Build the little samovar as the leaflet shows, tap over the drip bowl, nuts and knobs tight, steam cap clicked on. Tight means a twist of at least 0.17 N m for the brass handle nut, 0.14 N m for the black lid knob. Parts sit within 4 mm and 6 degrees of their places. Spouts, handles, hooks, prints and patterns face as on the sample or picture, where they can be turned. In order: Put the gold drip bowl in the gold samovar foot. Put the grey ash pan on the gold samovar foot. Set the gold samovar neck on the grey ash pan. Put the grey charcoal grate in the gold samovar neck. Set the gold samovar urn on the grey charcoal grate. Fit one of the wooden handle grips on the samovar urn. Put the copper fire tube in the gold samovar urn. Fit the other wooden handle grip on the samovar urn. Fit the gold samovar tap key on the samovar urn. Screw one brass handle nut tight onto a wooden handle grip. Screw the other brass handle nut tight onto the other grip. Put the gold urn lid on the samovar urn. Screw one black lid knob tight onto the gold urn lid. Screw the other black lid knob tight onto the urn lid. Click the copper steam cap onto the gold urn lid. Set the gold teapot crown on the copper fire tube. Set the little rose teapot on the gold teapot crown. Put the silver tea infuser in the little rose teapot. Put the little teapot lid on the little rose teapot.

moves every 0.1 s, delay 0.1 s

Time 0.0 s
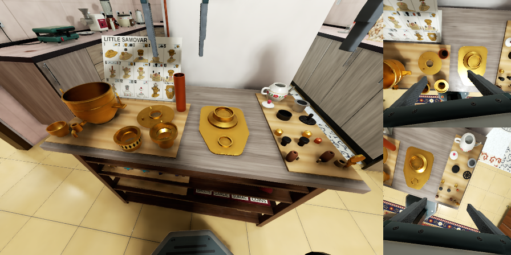C543 R594518325500600500600500504128e633480256 L489530363500600500600500504128e428478305

R499499499 L499499499
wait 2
Re501498502 Le500499502
L499500499
Re503496501 Le498495503
Re504495501 Le497494503
Re505493501 Le497492503
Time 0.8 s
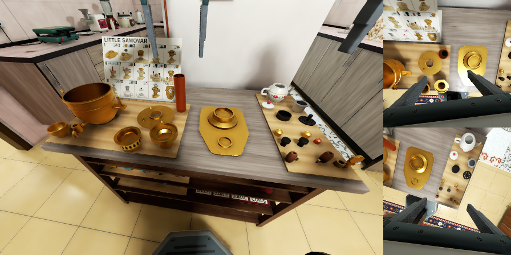C543 R594519325500600500600500504128e633481256 L489531363500600500600500504128e428479305

R499500498e505493502 Le496491504
Re505492502 Le496491504
Re506491502 Le496489504
Re506490502 Le496488505
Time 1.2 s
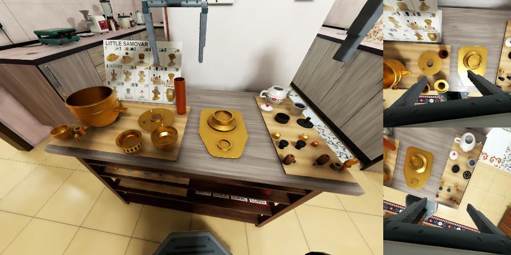C543 R594523325500600500600500504128e635482256 L489535363500600500600500504128e427479306

R499499499e507489502 Le495487505
Re507488502 L499500498e495486506
Re507487503 Le495485506
Re508486503 Le495484506
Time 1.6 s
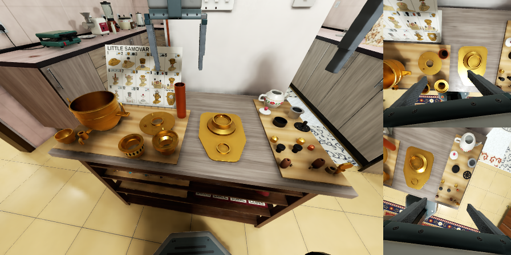C543 R594529325500600500600500504128e637485256 L489541363500600500600500504128e425481307

Re509486503 Le495483507
Re509485503 Le495482507
Re509484503 Le496482507
Re508484504 Le496482508
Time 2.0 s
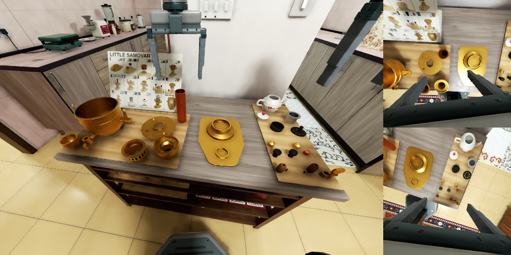C543 R594537325500600500600500504128e640488256 L489549363500600500600500504128e423483309

Re508484504 Le497482508
Re508484504 Le497482508
Re508484504 Le497482508
Re508484505 Le497482508
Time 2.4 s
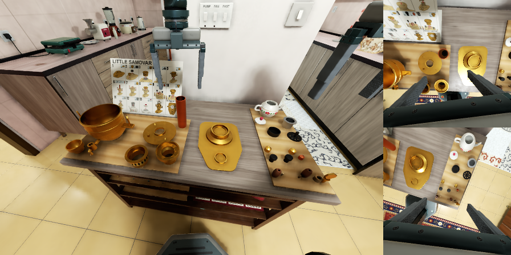C543 R594546325500600500600500504128e642491257 L489557363500600500600500504128e422485310

Re507483505 Le498482508
Re507483505 Le498482508
Re507483505 Le499483509
Re506483505 Le499483509
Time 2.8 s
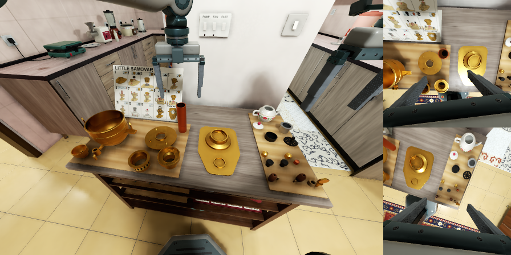C543 R594555325500600500600500504128e645495258 L489566363500600500600500504128e421488313

Re506483506 Le499483509
Re506483506 Le500483509
Re506483506 Le500483509
Re505482506 Le501483509
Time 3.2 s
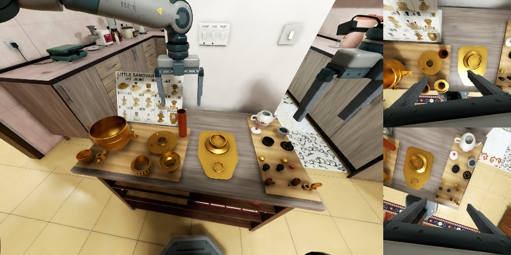C543 R594564325500600500600500504128e647499259 L489576363500600500600500504128e420491315

Re505482506 Le501484509
Re505483507 Le501484509
Re505483507 Le501484509
Re504482507 Le502484509
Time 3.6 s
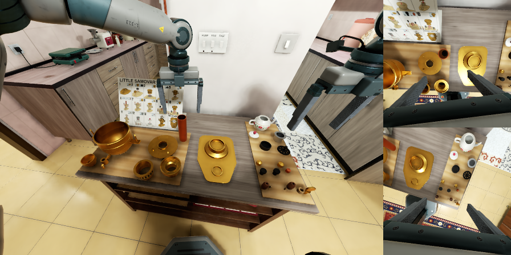C543 R594573325500600500600500504128e649502260 L489585363500600500600500504128e420495317

Re504482507 Le502485509
Re503482507 Le502485509
Re503482508 Le502486509
Re503482508 L499498499e503485509
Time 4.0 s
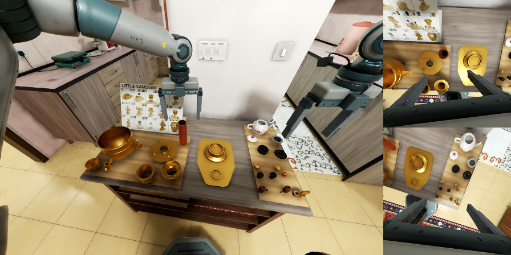C543 R594582325500600500600500504128e650506262 L489594363500600500600500504128e420498320

Re503482508 Le503486509
Re502482508 Le504486509
Re502483508 Le504487508
Re502485508 Le503489508
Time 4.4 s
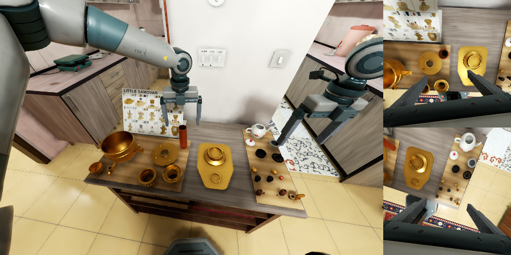C543 R594591325500600500600500504128e651509264 L489602363500600500600500504128e421502322

Re501487507 Le503491507
Re501488506 Le503492506
Re500489506 L499498499e503493505
R499498498e500490506 Le502495505
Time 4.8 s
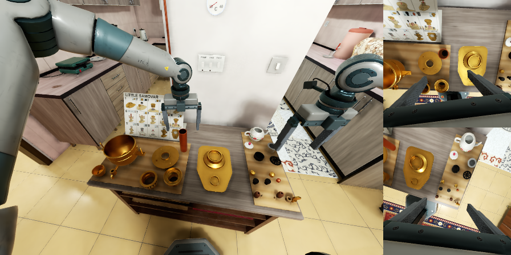C543 R594598325500600500600500504128e652511266 L489609363500600500600500504128e422505324

Re500491505
hold
R499498499e499494504 Le502497503
hold
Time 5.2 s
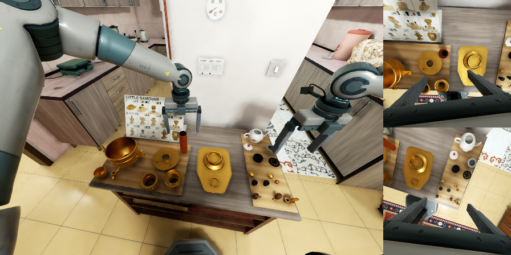C543 R594602325500600500600500504128e652513267 L489613363500600500600500504128e422507325

hold
hold
hold
R500507507500501500460 L486499496500501500460
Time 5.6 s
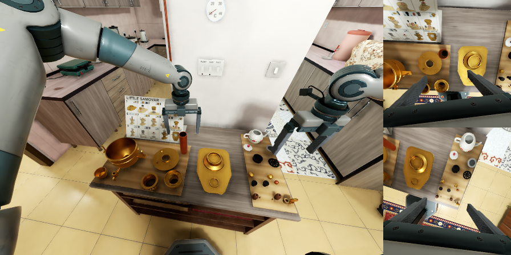C543 R594603325500600500600500504128e652513267 L489615363500600500600500504128e423507326

R502519515500502500460 L472499493500501500460
R504536527500503500460 L452502489500502500463e454504492
R505549535501504500481 L438504487e439510488
R507559541501505499500 L428507485500502499500e429518485
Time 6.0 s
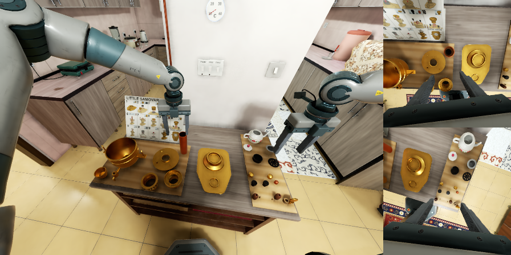C543 R595610331499600499600501502073e650513272 L480615361500600500600500503080e416507324

R508564543501505499500 L424509484500502500500e424524480
R509567544501505500500 L424511483500503500500e424528476
R509569544501505500500 L423512483e425533472
R509569544501505500500 L423512483500503500500
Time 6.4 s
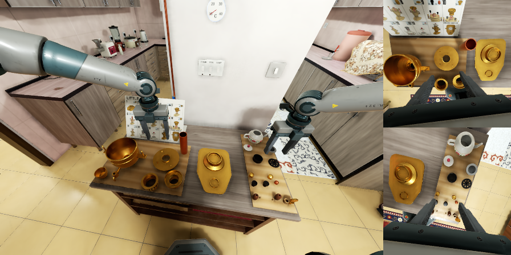C543 R598631344500600499600500497073e646518287 L457619356501600500600499500080e392513318

R509568543502505500500e472531553 L423513483e432533462
R508562539502505500500e469527550 L422514483500503500500e436534458
R507555534502505500500e471526543 L422515483
R505543526502504500500e471519537 L423515483500503501500e446532454
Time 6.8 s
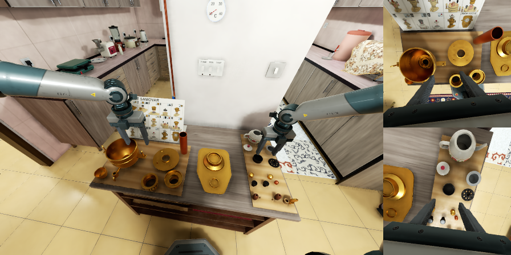C543 R601652358500600499600500491073e638527303 L432623351501600500600499497080e369523305

R503532519501504499500e470509533 L423516483500503501500e450537451
R502519511e475501524 L424517483e456534451
Re483499515 L424519483500502501500
R501502502501501500500 L425521483500502501500
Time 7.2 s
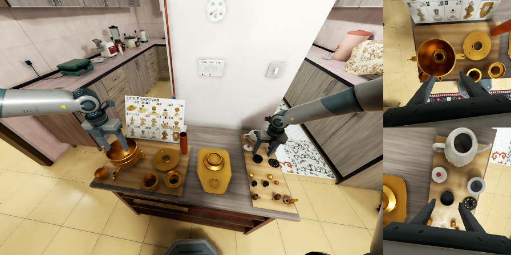C543 R602663364500600499599500487073e629531314 L408629346501600500600499494080e352535289

R501500499 L427523483500503501500e471532453
L431526484
L438530486500503501500
L453533490
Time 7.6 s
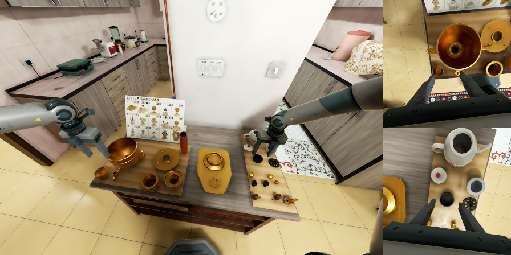C543 R602663364500600500599500487073e628530315 L385636342501600500600499491080e342544273

L470536493500502501500
L485540496500502501500
L494544498500502501500
L499540499501502500500
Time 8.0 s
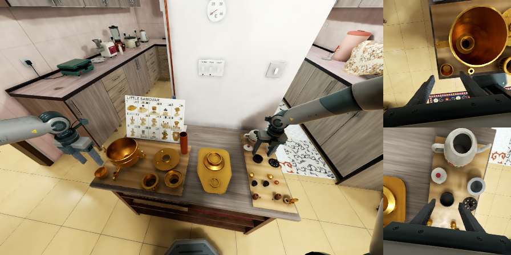C543 R602663364500600500599500487073e628530315 L375648339500600500599500489080e339550268

L500533499501502500500
R500499499 L501520499
hold
hold
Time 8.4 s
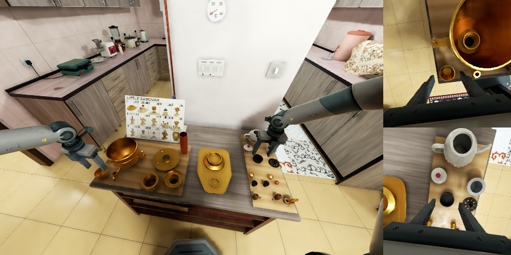C543 R602663364500600500599500487073e628530315 L375659339500600500599500487080e340554270

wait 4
R500499498 L501498499
hold
R501498498
L500498499
hold
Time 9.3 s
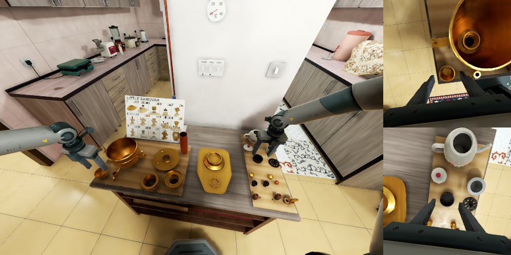C543 R602663364500600500599500487073e628530315 L375659339500600500599500487080e340554270

R500499499
hold
L500504498
L500514497
L500523496
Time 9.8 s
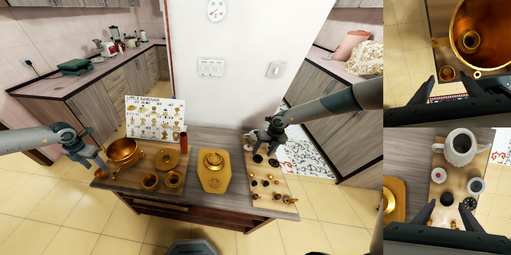C543 R602663364500600500599500487073e628530315 L375659339500600500599500487080e340554270

L500527496
L500526497
L500521498
L500514499
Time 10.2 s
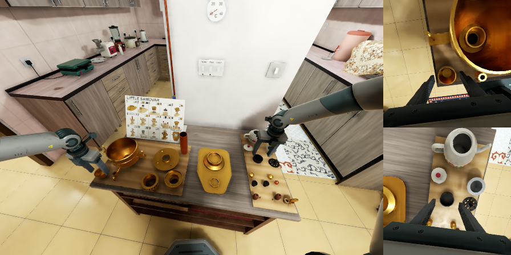C543 R602663364500600500599500487073e628530315 L374668338500600500599500487080e341557272

hold
hold
hold
L501499499500500500460
L501499499500500500460
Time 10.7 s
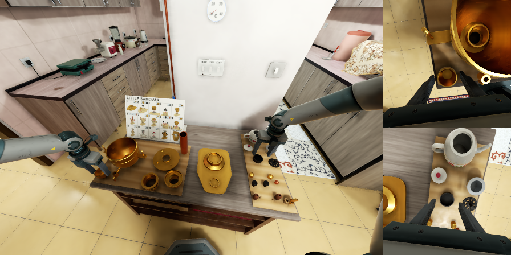C543 R602663364500600500599500487073e628530315 L374671338500600500599500487080e341558273

L500499499500500500460
L500499499500500500460
L500499499500500500490
L500499499500500500490
L500499499500500500490
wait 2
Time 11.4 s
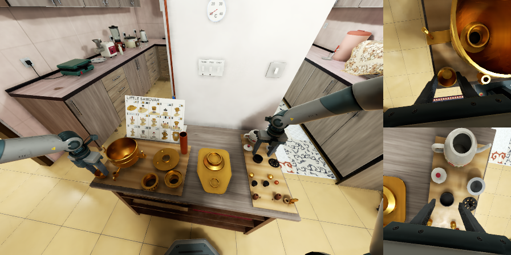C543 R602663364500600500599500487073e628530315 L374671338500600500599500487058e341558273

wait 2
R500509499e484498513 L500486499
R499517498500499501500e464492526 L501470499
R500521498e450489534 L501450500
R502514500501500500500e458492527 L501440500
Re475496515 L500450499
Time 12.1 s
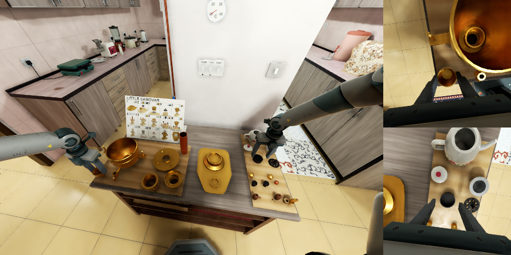C543 R602667364499600500599501487073e620528320 L374664338500600500599500487058e340556271

hold
hold
hold
hold
